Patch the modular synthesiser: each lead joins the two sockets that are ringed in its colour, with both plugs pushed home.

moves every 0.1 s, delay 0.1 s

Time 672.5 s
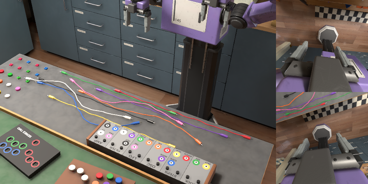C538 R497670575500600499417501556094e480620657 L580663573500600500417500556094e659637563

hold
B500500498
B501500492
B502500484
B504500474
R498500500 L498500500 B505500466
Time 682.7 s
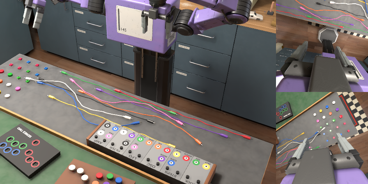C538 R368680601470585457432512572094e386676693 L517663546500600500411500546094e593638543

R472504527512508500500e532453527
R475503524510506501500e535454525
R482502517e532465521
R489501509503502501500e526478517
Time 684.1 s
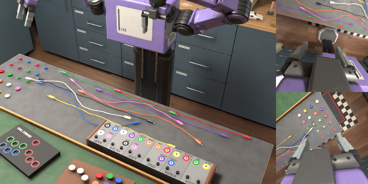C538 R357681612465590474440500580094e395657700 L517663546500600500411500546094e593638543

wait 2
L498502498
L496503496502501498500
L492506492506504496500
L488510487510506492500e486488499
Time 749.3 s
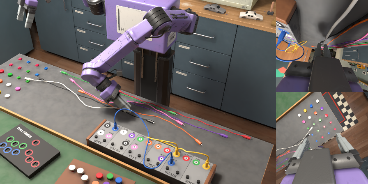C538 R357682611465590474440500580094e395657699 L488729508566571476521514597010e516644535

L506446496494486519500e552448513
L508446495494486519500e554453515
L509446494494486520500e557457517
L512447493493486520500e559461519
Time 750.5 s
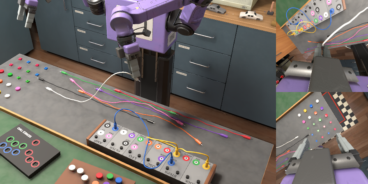C538 R358682611465590474440500580094e395657699 L495680497520595477460529587010e556619543

L477532459492486520500
L480545468492486520500
L484552475493487521500e521511491
L488557482493487521500e524511493
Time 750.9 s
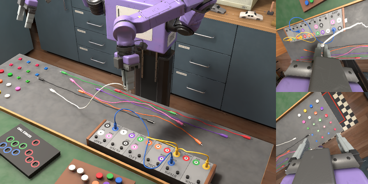C538 R357682611465590474440500580094e395657699 L489687483503596471441526576010e556624538

L490559486493487521500e524510495
L492561491493487521500e519507497
L493560493492486520500e514503499
L494556496493486520500
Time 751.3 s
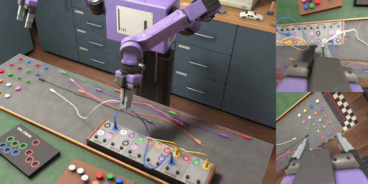C538 R358682611465590474440500580094e395657699 L486705478487592462425516564010e560629534

L495549498493487520500
L496538500495491516500
L498528501497494511500
L499517501
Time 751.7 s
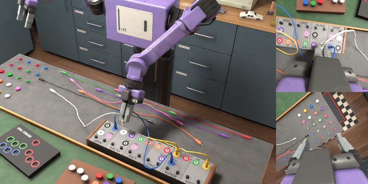C538 R357682611465590474440500580094e395657699 L484721477475584452414504551010e559631532

hold
hold
hold
hold
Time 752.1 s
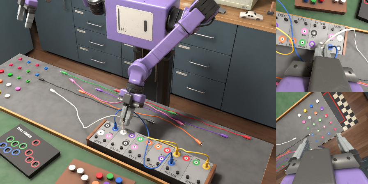C538 R357682611465590474440500580094e395657699 L484725478472582450413500549010e558631532

hold
hold
L499501497
L499500497
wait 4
L500502498
L500504498
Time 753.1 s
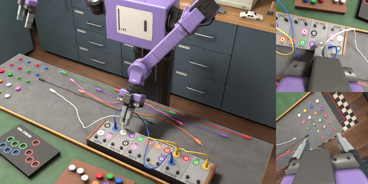C538 R357682611465590474440500580094e395657699 L484724478472582450413500549010e558631532

L500506498
L499507497
L499508497
L499508497
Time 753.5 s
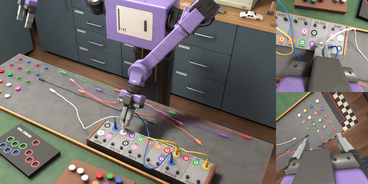C538 R357682611465590474440500580094e395657699 L484726478472582450413500549010e558632532

L499508498
L500508498
L500509498
L500510499
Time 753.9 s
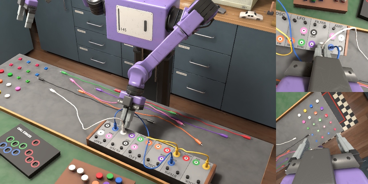C538 R357682611465590474440500580094e395657699 L484728478472582450413500549010e557632531

L500510499
L501511499
L501512499
L501512499
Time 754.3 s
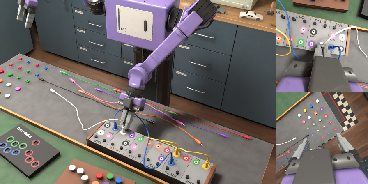C538 R357682611465590474440500580094e395657699 L484730478472581449413500549010e556633531

L501513500
L502515500
L502518500
L502520500
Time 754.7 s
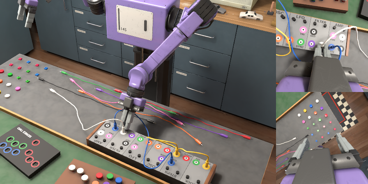C538 R358682612465590474440500580094e395657699 L484730478471580448413500549010e556634530

L502523500
L503525500
L503527500
R499502493 L498504495501500500500
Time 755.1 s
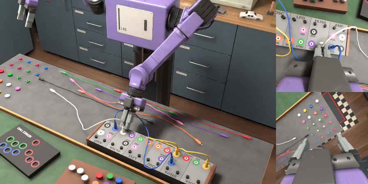C538 R358682612465590473440500580094e395657699 L484730478470579446413500549010e557634530

R499502493
hold
L498504495
hold
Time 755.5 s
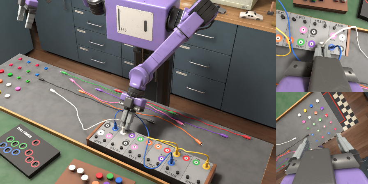C538 R358683611465590474440500580094e395657699 L484730478470579447413500549010e557634530

hold
L498502496
L497500497
L497499498
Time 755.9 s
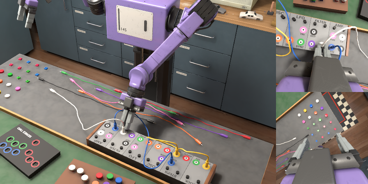C538 R358683611465590474440500580094e395657699 L484730478470580447413500549010e557634530

hold
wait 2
L498501499500500500500
hold
hold
